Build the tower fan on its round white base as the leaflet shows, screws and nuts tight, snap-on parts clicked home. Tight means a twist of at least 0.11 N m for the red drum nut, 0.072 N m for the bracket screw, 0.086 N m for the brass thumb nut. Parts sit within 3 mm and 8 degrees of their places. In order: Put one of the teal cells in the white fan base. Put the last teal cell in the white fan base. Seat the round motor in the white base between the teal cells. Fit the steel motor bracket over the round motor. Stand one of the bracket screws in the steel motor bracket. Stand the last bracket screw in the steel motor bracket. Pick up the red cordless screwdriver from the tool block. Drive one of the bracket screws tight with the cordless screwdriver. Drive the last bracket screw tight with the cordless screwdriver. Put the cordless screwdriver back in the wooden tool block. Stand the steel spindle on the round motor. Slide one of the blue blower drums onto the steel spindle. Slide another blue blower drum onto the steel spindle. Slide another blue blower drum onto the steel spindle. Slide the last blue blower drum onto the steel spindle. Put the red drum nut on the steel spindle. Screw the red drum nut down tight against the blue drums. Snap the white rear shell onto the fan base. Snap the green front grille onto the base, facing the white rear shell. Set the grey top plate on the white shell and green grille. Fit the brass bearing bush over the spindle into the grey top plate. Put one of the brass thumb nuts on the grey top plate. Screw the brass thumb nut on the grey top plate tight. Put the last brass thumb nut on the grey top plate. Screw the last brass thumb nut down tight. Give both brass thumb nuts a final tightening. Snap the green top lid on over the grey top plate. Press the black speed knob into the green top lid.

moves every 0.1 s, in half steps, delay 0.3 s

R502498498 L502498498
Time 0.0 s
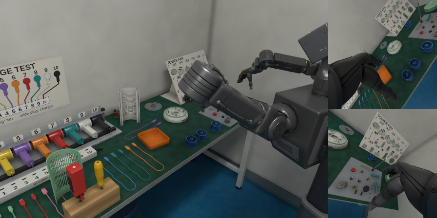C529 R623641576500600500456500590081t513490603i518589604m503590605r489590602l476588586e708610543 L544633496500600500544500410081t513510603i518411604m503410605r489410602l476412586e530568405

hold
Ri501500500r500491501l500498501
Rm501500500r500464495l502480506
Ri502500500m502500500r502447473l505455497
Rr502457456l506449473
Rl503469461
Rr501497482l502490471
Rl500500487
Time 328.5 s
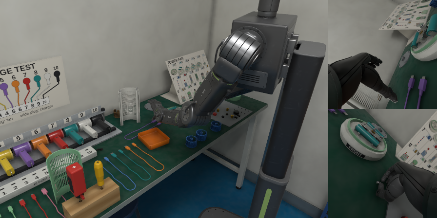C529 R565698582500600500437500577000t514530590i515548592m506536562r492534556l482533550e645618552 L495677560458571556499562421081t513510603i518411604m503410605r489410602l476412586e538622457

Rt500501500i499500500
Rt500501499i500498499r500500499
Rm500500498r500500498l500500498
Rt501502499i501496498m500500497r500500497
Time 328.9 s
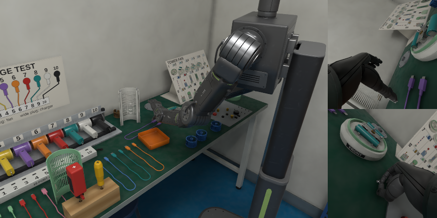C529 R565698582500600500436500577000t514532591i516544592m506536562r492534556l482533550e645618552 L495677560458571556499562421081t513510603i518411604m503410605r489410602l476412586e538622457

hold
Rm500500498r500500498l500501498
Ri500497499m500500498r500501498
hold
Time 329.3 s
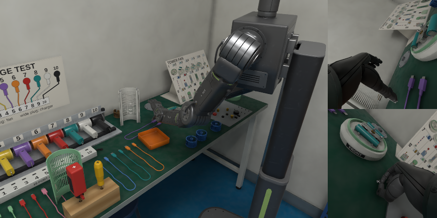C529 R565698582500600500437500577000t515531590i516544592m506537560r492534553l482533548e645618552 L495677560458571556499562421081t513510603i518411604m503410605r489410602l476412586e538622457

hold
hold
Rt500502499i500498499
Rt500501500i500499500
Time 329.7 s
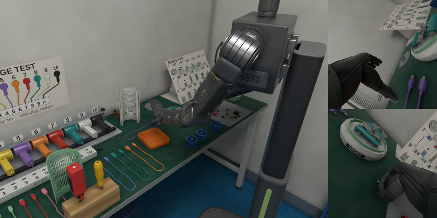C529 R565698582500600500436500577000t515531591i516543592m506537558r492534551l482534546e645618552 L495677560458571556499562421081t513510603i518411604m503410605r489410602l476412586e538622457

Rt500499500i500501500
Rt500498500i500502500
Rt500497500i500503500
Rt500496500i499506500m500500501r500500501l500500501
Rt500495500i499508500m500500503r500500502
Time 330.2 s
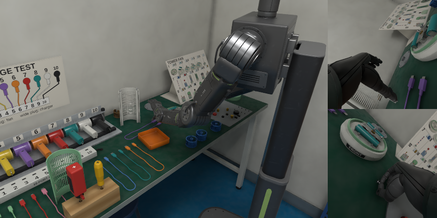C529 R565698582500600500436500577000t515531591i516543592m506537557r492535551l482534546e645618552 L495677560458571556499562421081t513510603i518411604m503410605r489410602l476412586e538622457

Rt500497500m500500504r500499502l500499502
Rt500499500r500499502l501499502
Rl500500501
Rm499500501r500500502l500500502
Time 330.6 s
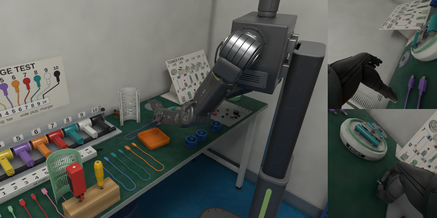C529 R565698582500600500436500577004t515527591i515549592m506536559r492534552l482534547e645618552 L495677560458571556499562421081t513510603i518411604m503410605r489410602l476412586e538622457

hold
R500496498m500500501
R500492496
R498486496502498498500e501492512
R497480494511488489500e496492516
R491476491520478480500e490494519
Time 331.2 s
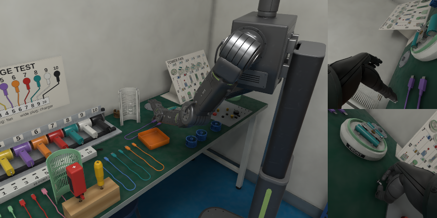C529 R565698582500600500437500577006t514526591i515553592m505536562r492534555l482533550e645618552 L495677560458571556499562421081t513510603i518411604m503410605r489410602l476412586e538622457

R489474487527470473500
R489476487525472473500
R493482489518480480500
hold
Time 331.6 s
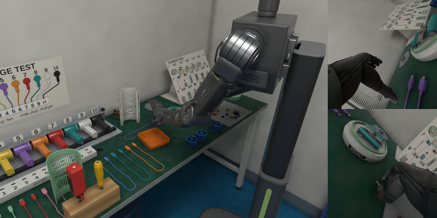C529 R564696581505600505432499574006t515526591i515553592m505536562r492534555l482533550e645617554 L495677560458571556499562421081t513510603i518411604m503410605r489410602l476412586e538622458

hold
hold
hold
R498500496511494493500
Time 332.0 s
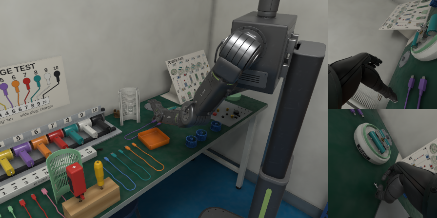C529 R563693580515597518424500565006t515526591i515553592m505536562r492534555l482533550e643617556 L495677560458571556499562421081t513510603i518411604m503410605r489410602l476412586e538622458

R498504496522490486500
R497506494530486481500
R497506494535486480500
R499508494535486478500
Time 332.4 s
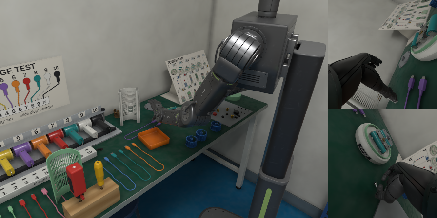C529 R563693580517596521422500563006t515526591i515553592m505536562r492534555l482533550e643617556 L495677560458571556499562421081t513510603i518411604m503410605r489410602l476412586e538622458

R499508494535486478500
R498508496535486478500
R499508494535484480500
R499508494535484478500
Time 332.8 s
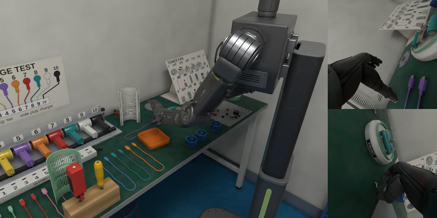C529 R563694581526588540418498557006t515526591i515553592m505536562r492534555l482533550e639620553 L495677559458571556499562421081t513510603i518411604m503410605r489410602l476412586e538622458

R499508494535484478500
R499510494535486478500
R499510494533486480500
R498506496524490487500
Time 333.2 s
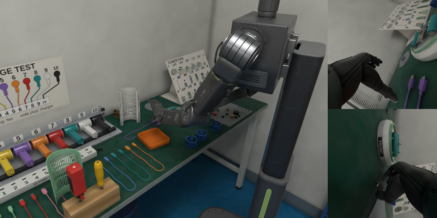C529 R563695581531575558413498549006t515526591i515553592m505536562r492534555l482533550e635623550 L495677560458571556499562421081t513510603i518411604m503410605r489410602l476412586e538622458

hold
hold
hold
hold
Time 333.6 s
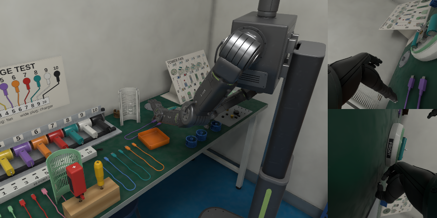C529 R563696581534561572410500543006t515526591i515553592m505536562r492534555l482533550e631625547 L495677559458571556499562421081t513510603i518411604m503410605r489410602l476412586e538622458

R502502496500500498500
R502504496500502498500
R502504496
hold
R502500498
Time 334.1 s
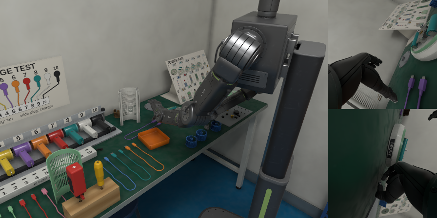C529 R563696581534560573409500542006t515526591i515553592m505536562r492534555l482533550e631625547 L495677559458571556499562421081t513510603i518411604m503410605r489410602l476412586e538622458

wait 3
Rt500502500i500496500
Rt500505500i500494500
hold
Ri501494500
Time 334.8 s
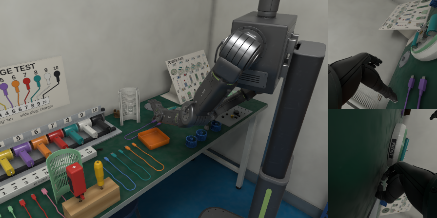C529 R563697580535559572410501543006t515526591i515553592m505536562r492534555l482533550e630625546 L495677559458571556499562421081t513510603i518411604m503410605r489410602l476412586e538622458

Rt500498500i500498499
Rt500500499i500497498m500500499r500500499l501500499
Rm500500498r500500498l501500498
Rt500502499i500497499
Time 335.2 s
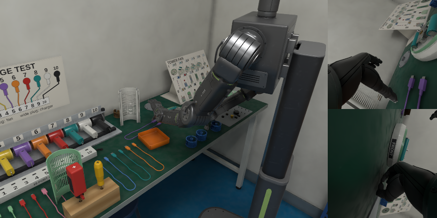C529 R563697580535559572410501543000t515530591i515547593m506536562r492534555l482533550e630625546 L495677559458571556499562421081t513510603i518411604m503410605r489410602l476412586e538622458

Rm500500498r500500498l500500498
Rm500500498r499501498
hold
hold
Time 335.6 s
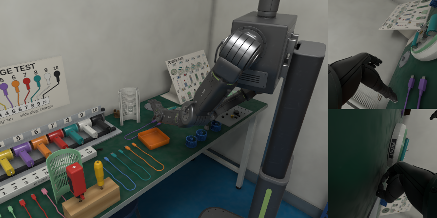C529 R563697580535559572410501543000t514529591i516546592m506536561r492534554l483533549e630625546 L495677560458571556499562421081t513510603i518411604m503410605r489410602l476412586e538622458

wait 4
R500496498
R500494498
R500492498
R502490498498498502500
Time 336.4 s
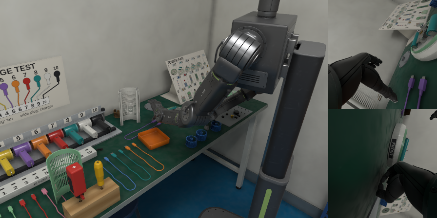C529 R563697580535559572410501543000t514529591i516546592m506536559r491534552l482533547e630625546 L495677559458571556499562421081t513510603i518411604m503410605r489410602l476412586e538622458

R502488498482494512500
R504488500465490522500e547470544
R504490502452486531500
R504490502444484534500
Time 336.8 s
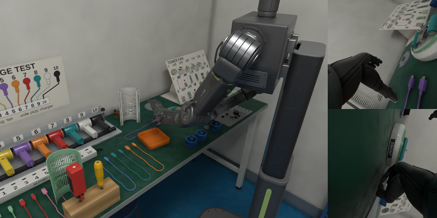C529 R563696580535560572410501543000t514529591i516546592m506536559r491534552l482533547e631625546 L495677559458571556499562421081t513510603i518411604m503410605r489410602l476412586e538622458

R504490502441482535500
R504488502441482537500
R502488502441482537500
R504490500439484537500
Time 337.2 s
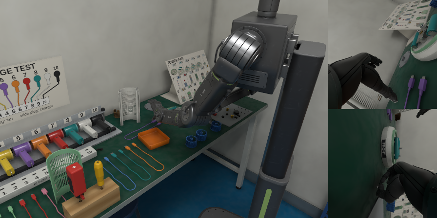C529 R563695580521578559407497537000t514529590i516545592m506536559r491534552l482533547e639620554 L495677560458571556499562421081t513510603i518411604m503410605r489410602l476412586e538622458

R504490502439484537500
R504490502439484537500
R504492502439482537500
R504492504439482537500
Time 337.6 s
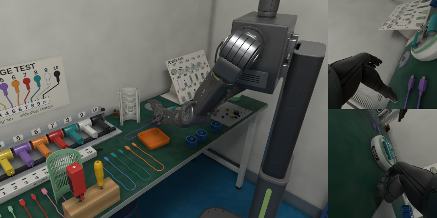C529 R563695580498595531405489530000t514529590i516545592m506536559r491534552l482533547e647611562 L495677560458571556499562421081t513510603i518411604m503410605r489410602l476412586e538622458

R504492504439482537500
R504492504443484536500
R504494502459490525500
hold
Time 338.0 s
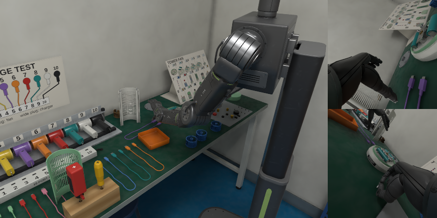C529 R563694579477597497406479526000t514529590i516545592m506536559r491534552l482533547e649606567 L495677560458571556499562421081t513510603i518411604m503410605r489410602l476412586e538622457

hold
hold
hold
hold
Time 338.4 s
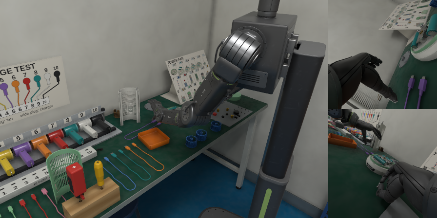C529 R562693579464589472408471526000t514529590i516545592m506536559r491534552l482533547e645607568 L495677560458571556499562421081t513510603i518411604m503410605r489410602l476412586e538622457

R479478487520506500500
R456458477538514498500
R435446468549518498500
R423444471547518497500
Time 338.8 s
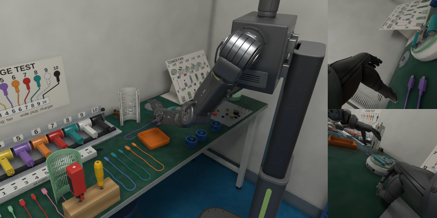C529 R563693579463588470408471526000t514529590i516545592m506536559r491534552l482533547e645607568 L495677559458571556499562421081t513510603i518411604m503410605r489410602l476412586e538622457

R408452475532514498500
R393462481
R385470486
R384476490502504500500e410514530
